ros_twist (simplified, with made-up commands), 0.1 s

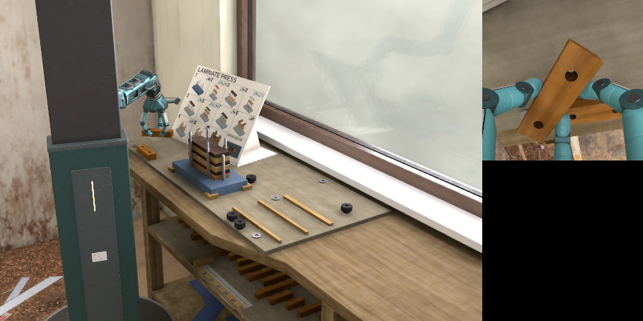R 403 -292 89, 0 0 -100, -89 46 0, 41, tips 0 -33 153, 23 13 151, -23 13 151. Base. Camera -2006 68 926, 89 -26 -37, -28 -96 0

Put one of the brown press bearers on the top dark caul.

twist: {linear: {x: 0.000, y: 0.000, z: 0.000}, angular: {x: 0.00, y: 0.00, z: 0.00}}
gripper: {position: 0.026}
thumb: {thumb_x: 0.000, thumb_y: 0.000, thumb_z: 0.000}
index: {index_x: 0.011, index_y: 0.000, index_z: 0.001}
middle: {middle_x: 0.000, middle_y: 0.000, middle_z: 0.000}
cmd_vel: {linear: {x: -0.269, y: 0.000}, angular: {z: 0.00}}
